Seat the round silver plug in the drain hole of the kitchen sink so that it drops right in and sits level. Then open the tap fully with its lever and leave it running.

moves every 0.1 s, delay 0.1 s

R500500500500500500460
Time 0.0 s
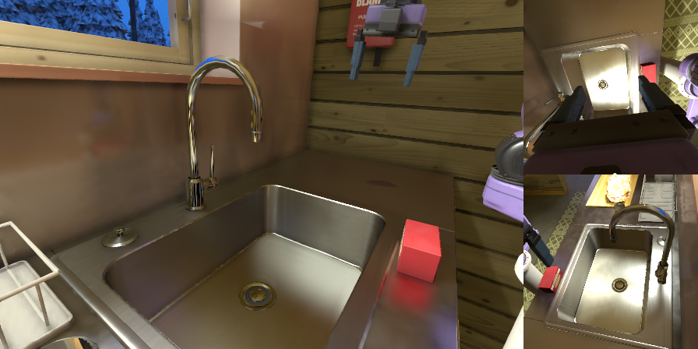C519 R559497391498599513583509445094e613451342

R498501497500499500460
R495502493501497500460
R489504486502494500478
R483506478503491500500
R477508471503488500500
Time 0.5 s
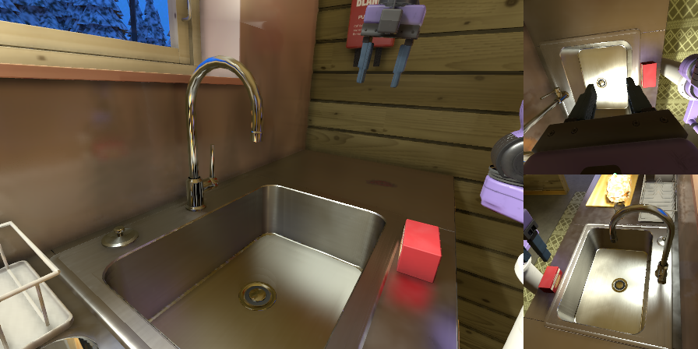C519 R557498388497599514585510449054e613451341

R471511467504486500500
R467513466504485501500
R465514467504485501500
R463515469505484500500
R461516472505484500500
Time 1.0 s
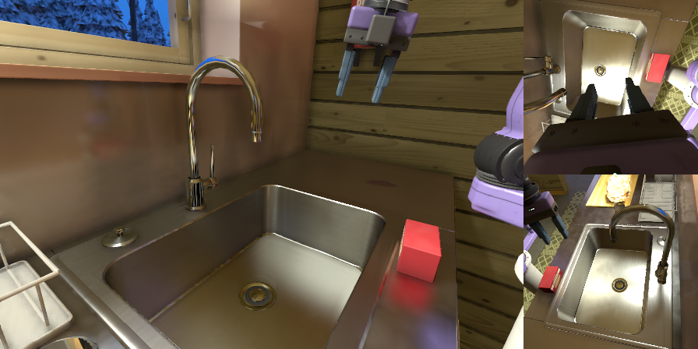C519 R539505368491597521596514477052e611452342

R459517476504484501500
R458518479504485501500
R457520482504485500500
R457520485504484501500
R456520488505484501500
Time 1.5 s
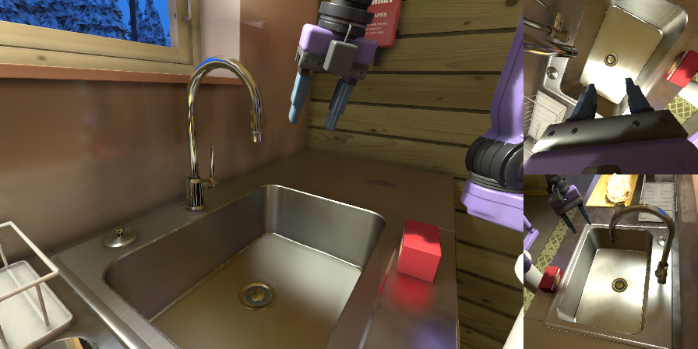C519 R519514356485595526599515505052e594451342

R455521492505484501500
R454522495504484501500
R454522497504485501500
R454522500505485501500
R454522503505484501500
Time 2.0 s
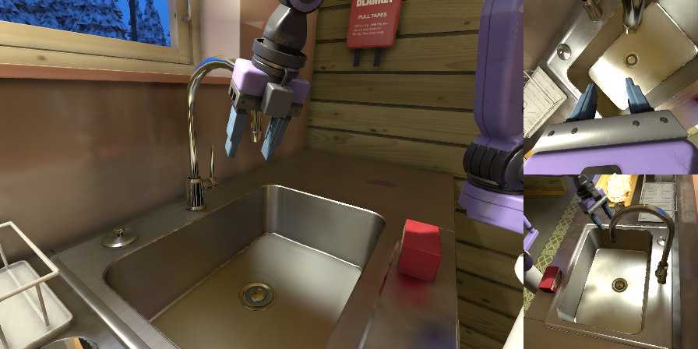C519 R491528350474592528591514539052e572453339

R454523505505484501500
R455523507505485501500
R455522509505485501500
R455522511505484501500
R455523513505484500500
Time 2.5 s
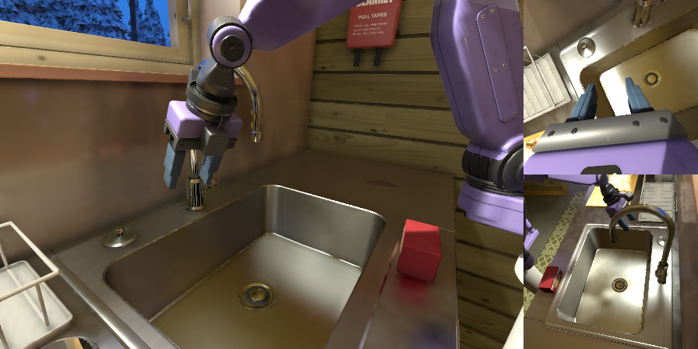C519 R468540351466590528577510563052e550462338

R456522514505485501500
R457522515504485501500
R457522517504484501500
R460520517505485501500
R466517515504488501500
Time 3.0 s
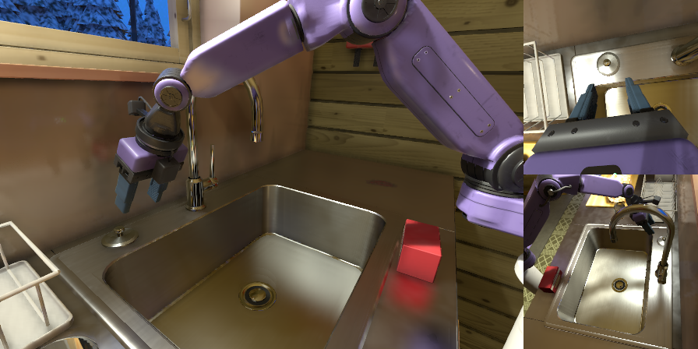C519 R441554358457587523552503585052e530477341

R474513513503491501500
R483508509502494501500
R492504505501497500500
R497501503
hold
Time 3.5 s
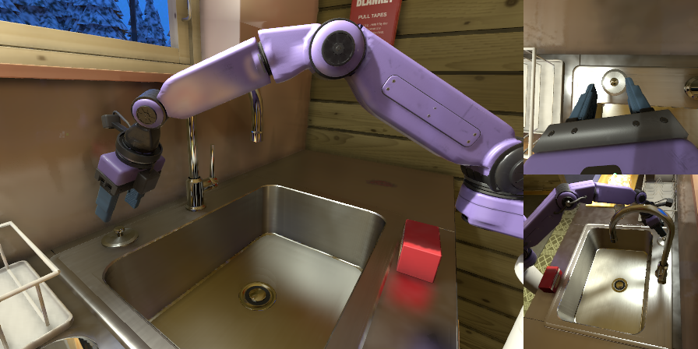C519 R431559362454586521541500591052e521489343

hold
R500500500500500501488
R499504502
R498510503
R496518505
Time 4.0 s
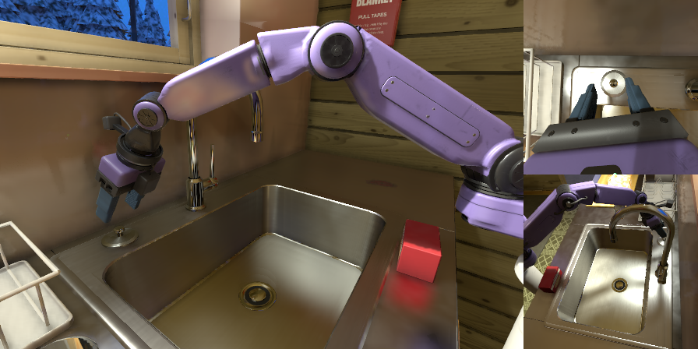C519 R431561363453586521541500591051e521490343

R494522506
R495522506
R496517504
R498511501
R499506500
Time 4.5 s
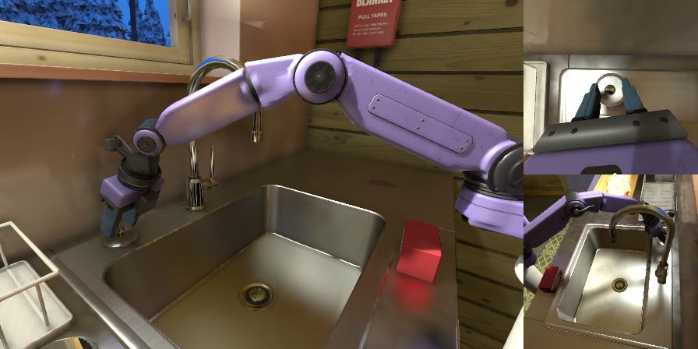C519 R428571365453586521541500591040e517497345

hold
R500501500
R500500500500500500475
hold
hold
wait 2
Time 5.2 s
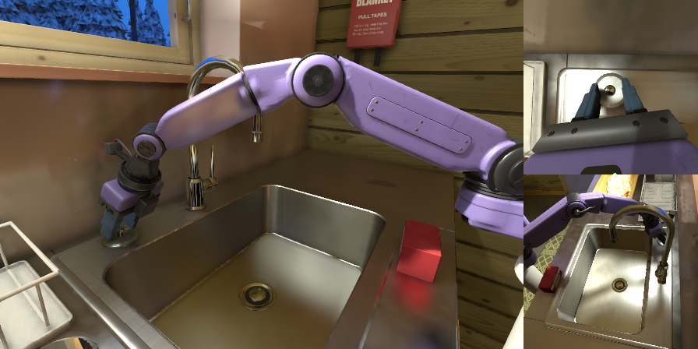C519 R428572365453586521541500591040e517498345

hold
hold
R500500500500500500494
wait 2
R503496499
R507492497
R515487494
R524484491500501500500e519474498
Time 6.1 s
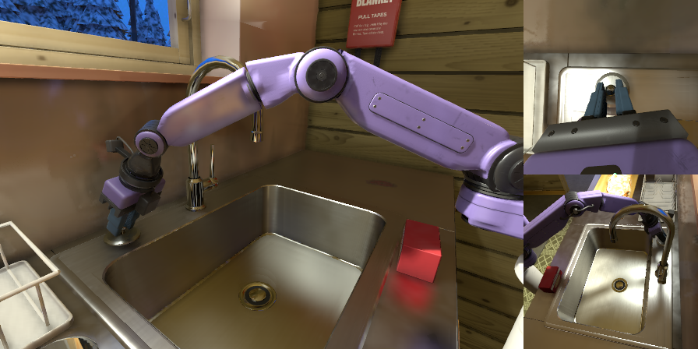C519 R429571365453586521541500591020e518496345

R534488487500503499500
R541494485500503499500
R544503485500503500500
R546513487500503500500
R544521490500503499500
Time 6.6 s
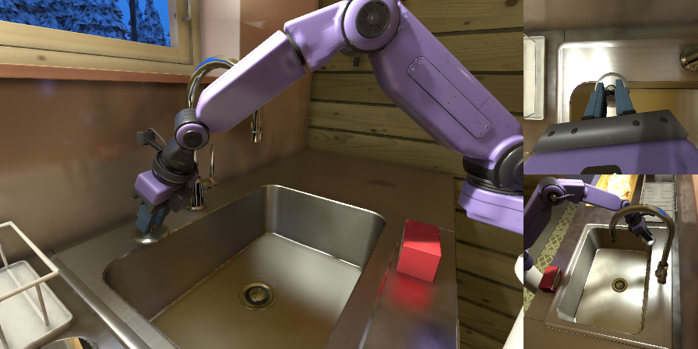C519 R449566358454586523545500589020e531480343

R542527494499503499500
R539533498499503500500
R536537501500503500500
R533540504500503500500
R529541505500503500500e515531504
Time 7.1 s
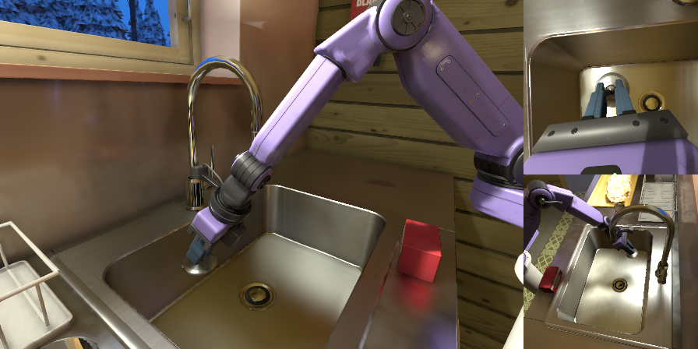C519 R471582356456586526549500587020e540481344

R525539506500503500500e512530504
R520533507500502500500e507525503
R514523505499502500500e503516503
R508513503
R504506502
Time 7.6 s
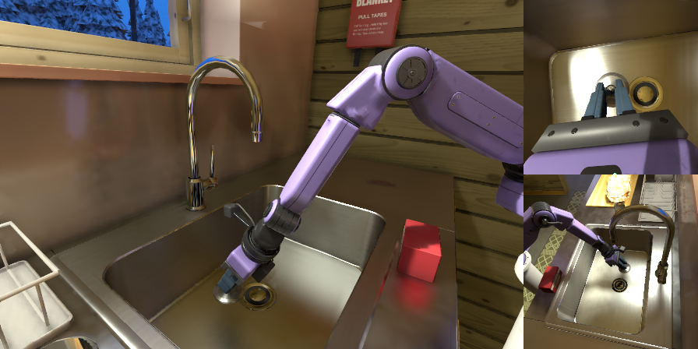C519 R484601360457586527553500584020e545495346

R501503501
hold
hold
hold
R504501503
R509503507e502499504
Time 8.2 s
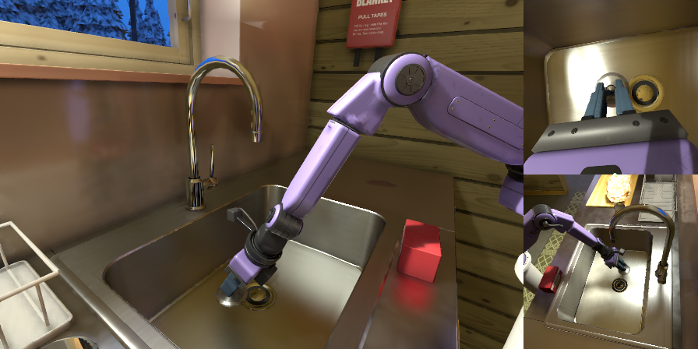C519 R485603361457586527554500584020e545497346

R516506513e505501508
R521509517e507502511
R523513518e504503513
R521515517e500505513
R517516514e498508511
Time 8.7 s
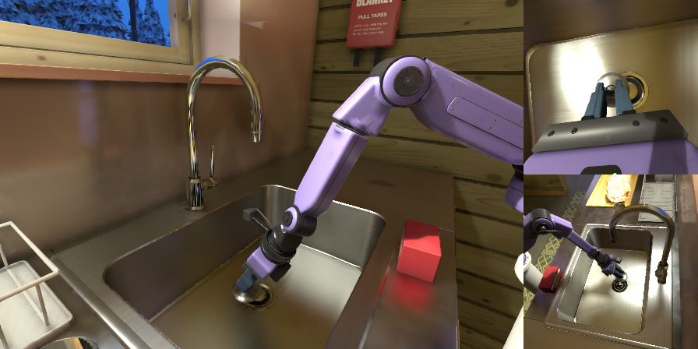C519 R492606367457586527554500584020e548498351

R512517510e496511508
R507514506e495510505
R502510502
R500507500
R500504500501500500527
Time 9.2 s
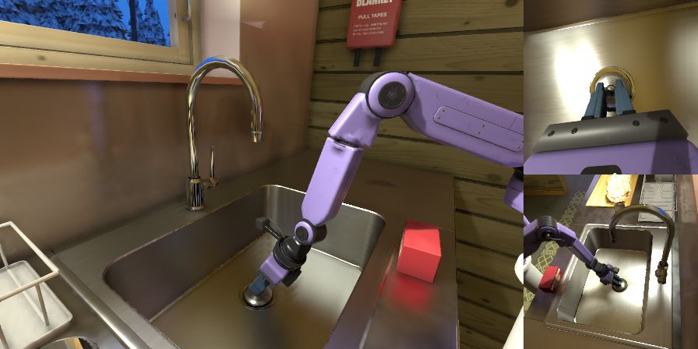C519 R499615373457586527554500584020e546503355

Re494501500
hold
hold
hold
hold
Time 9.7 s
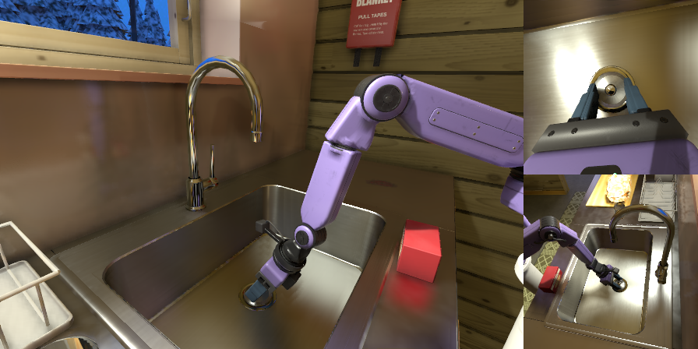C519 R499616373457586528554500584047e545503355

R500495500
R501490500499501500500e498488501
R503484502498503500500e500482503
R505478505496504501500e505478506
R507475509494507502500e510474510
R508474513492511503500e512474512
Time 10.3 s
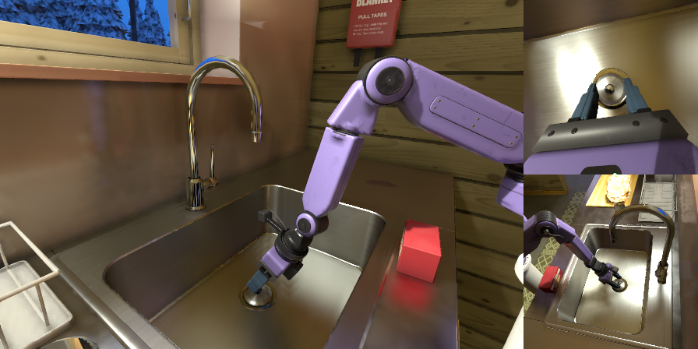C519 R500609374457586527557503582047e545496356

R508474515490513504500e515475514
R506474517490513504500
R504474517490514503500
R502473517489514504500
R500473516489514504500
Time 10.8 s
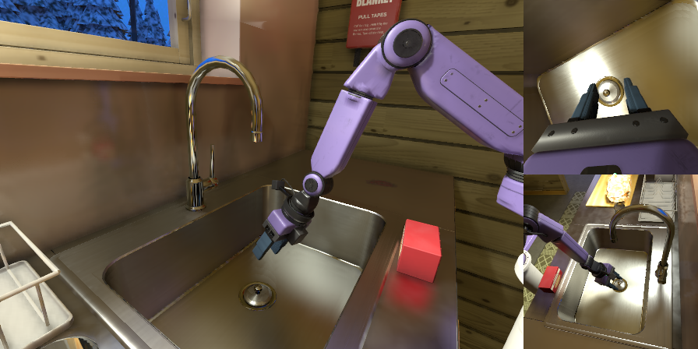C519 R504595383458588521574520564047e555483363

R499473516490514504500
R497472516490513504500
R495472516489513504500e508482508
R493473514489514504500e501480507
R492473513490514504500e500482505
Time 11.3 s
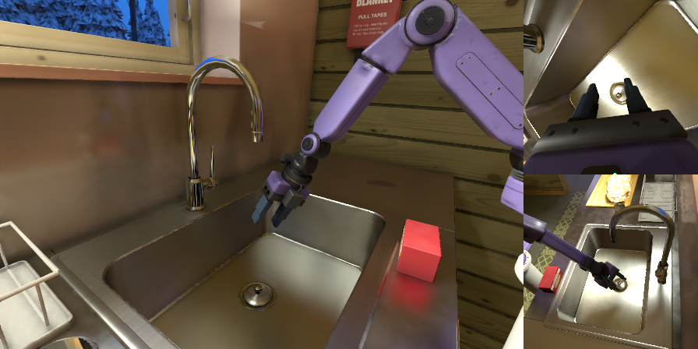C519 R502579392456589513585537536047e564474369

R491473514490514503500
R490474514490513503500
R489474513490513504500
R489474513490513504500
R487474513490513504500
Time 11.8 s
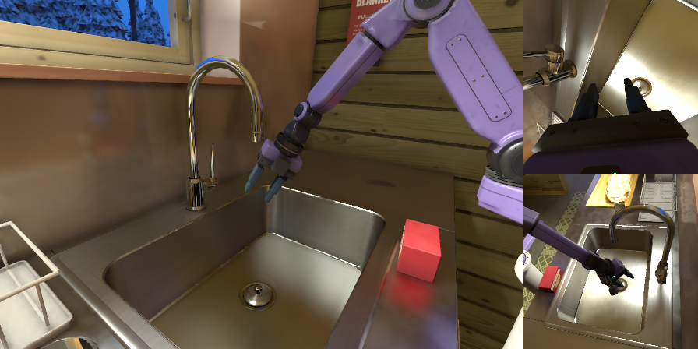C519 R497564399453588507588547505047e564466370

R486475513490514504500
R485475512490514504500
R483475511490513504500
R481475510490513503500
R480476510490513503500
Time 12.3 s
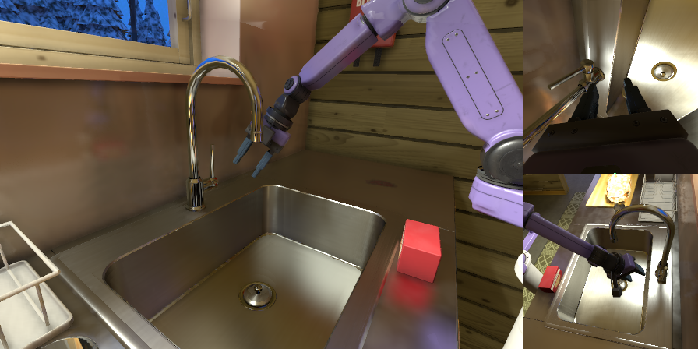C519 R489550405448585503582551473047e564464370

R480478509492511503500
R482481507494508503500
R485486504496505502500
R490492503
R495496501
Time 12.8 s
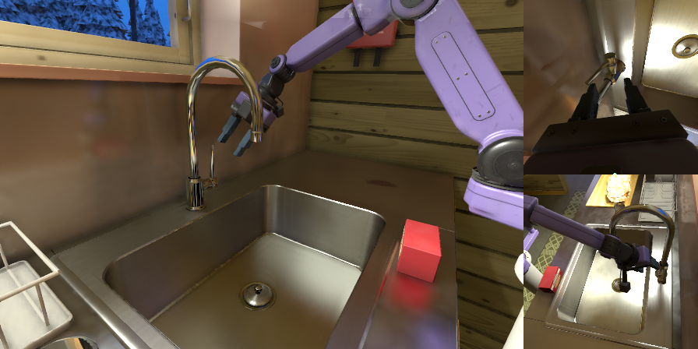C519 R479539409445584501573548452047e559465370

R499498501500501500500
hold
hold
R496501503
R491502506
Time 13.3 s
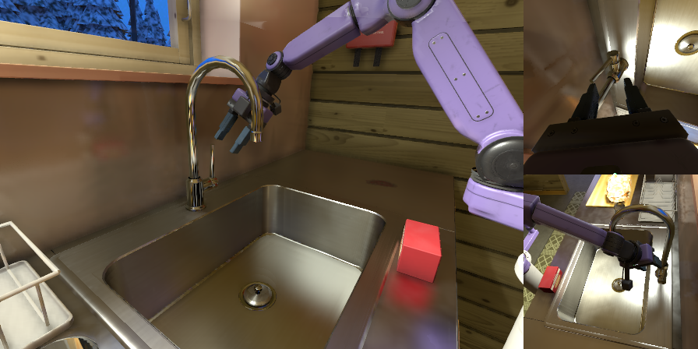C519 R477537409445584501572548450047e559466370

R485503510
R482505512
R486511509
R491515503
R500512497
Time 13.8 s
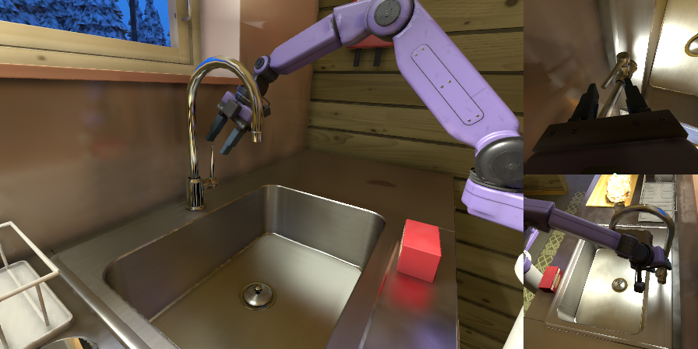C519 R470540414445584501572548450047e552472374

R508509492
R515506488e514491496
R522507482499499499500
R525510480
R526513479
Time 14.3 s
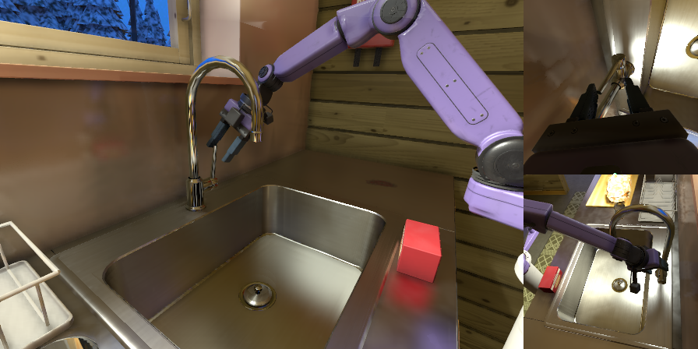C519 R473543411443582503571551451050e555470373

R524516480498499497507
R522517482
R519518485
R516517487
R515517488
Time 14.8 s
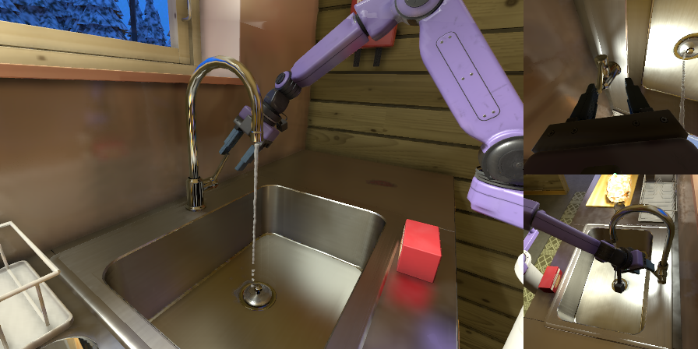C519 R481547405441581504570553451051e561465370

R512515489
R510514491
hold
hold
hold
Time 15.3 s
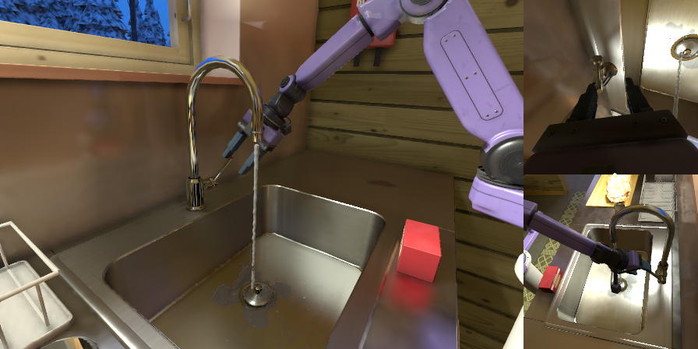C519 R483548404441581504569553451051e563464370

hold
hold
hold
hold
hold
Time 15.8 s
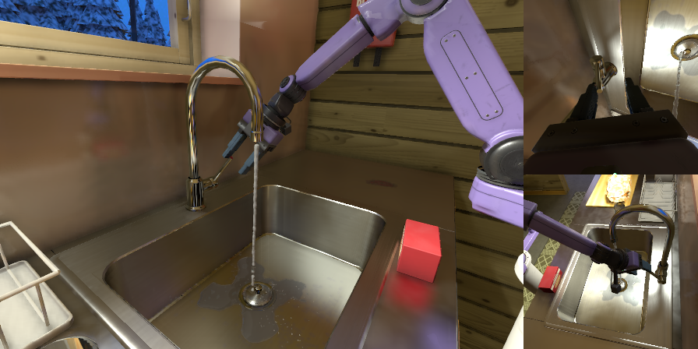C519 R483548404441581504569553451051e563464370

R510514492
R511515490
R511516490
R512517490
hold
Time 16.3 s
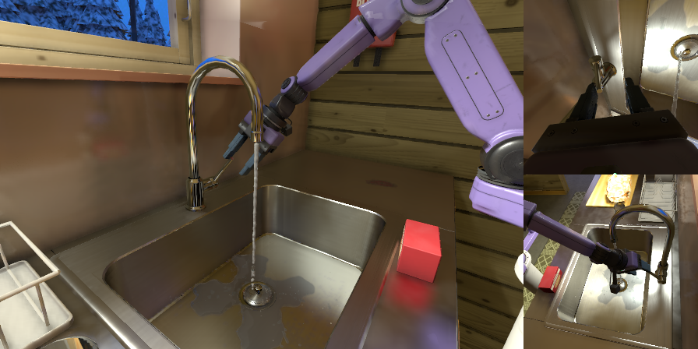C519 R483549403441580505569554451052e563464369

R512517490495498494500
hold
hold
hold
hold
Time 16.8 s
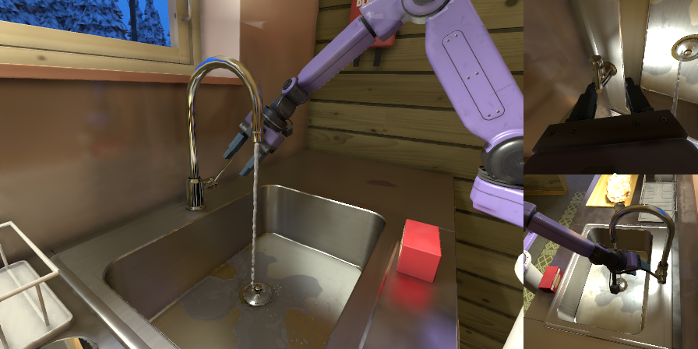C519 R483549403440580504569554452052e563464370

hold
hold
hold
hold
hold
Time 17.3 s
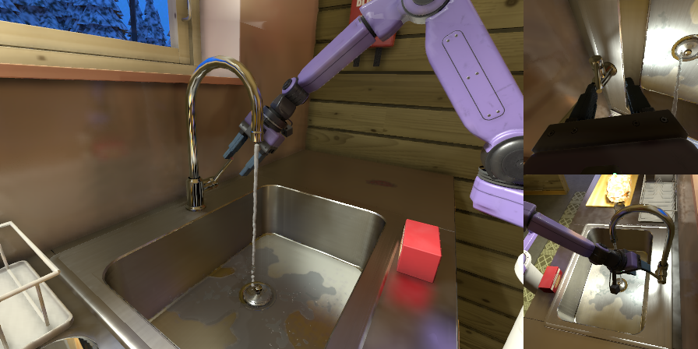C519 R483549403440580504569554452052e563464370

hold
hold
hold
hold
hold
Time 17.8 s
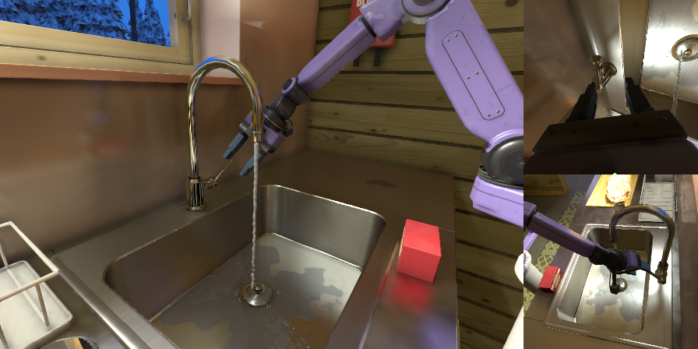C519 R483549403440580504569554452052e563464370

hold
hold
hold
hold
hold
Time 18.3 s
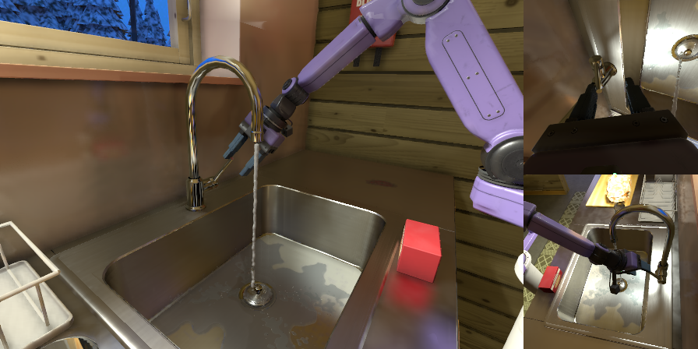C519 R483549403440580504569554452052e563464370

hold
hold
hold
hold
hold
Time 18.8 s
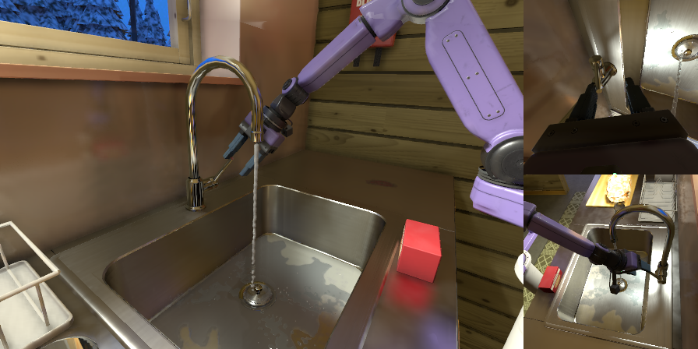C519 R483549403440580504569554452052e563464370

hold
hold
hold
hold
hold
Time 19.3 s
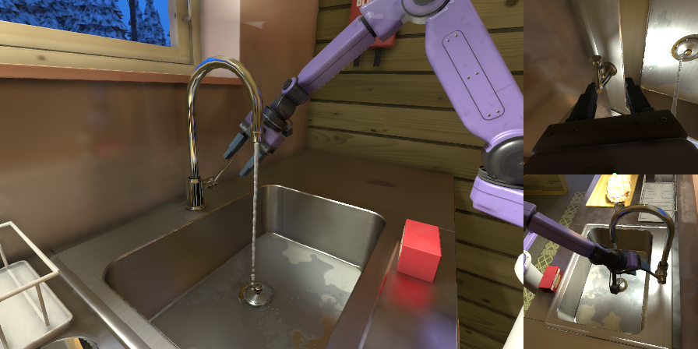C519 R483549403440580504569554452052e563464370

hold
hold
hold
hold
hold
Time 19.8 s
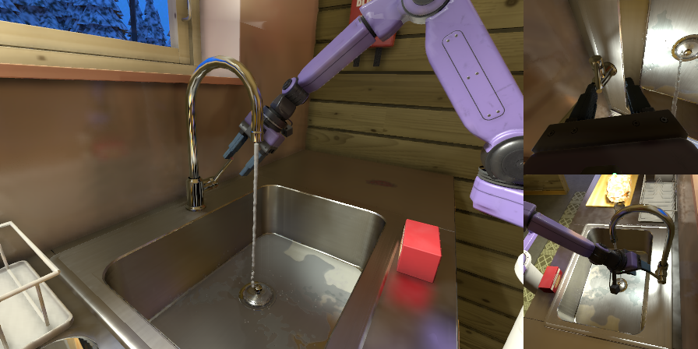C519 R483549403440580504569554452052e563464370

hold
hold
hold
hold
hold
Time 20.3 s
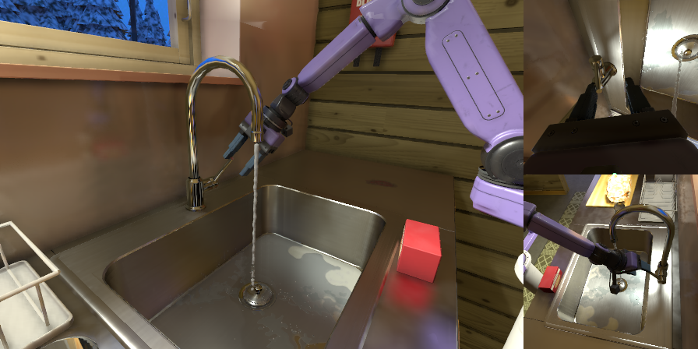C519 R483549403440580504569554452052e563464370

hold
hold
hold
hold
hold
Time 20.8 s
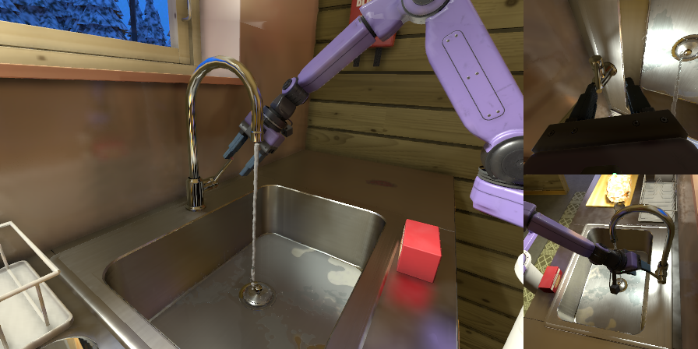C519 R483549403440580504569554452052e563464370

hold
hold
hold
hold
hold
